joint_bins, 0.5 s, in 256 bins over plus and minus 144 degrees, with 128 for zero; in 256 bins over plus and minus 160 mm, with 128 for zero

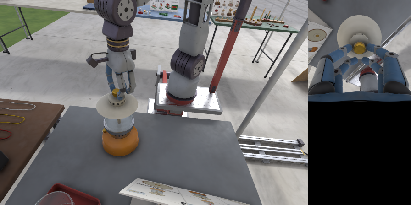R joints 41 0 118 0 62 101, 601 -255 274, 0 0 -100, -78 -63 0, 33, tips 19 -25 147, 18 24 147, -18 13 143, -18 -12 143. Torso joints 346. Base. Camera 1047 -144 623, -75 0 -66, -6 99 8

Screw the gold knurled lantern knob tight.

130 129 127 128 128 72 70 128 130 128 128 126 129 128 132 129 128 125 129 128 128 128 128
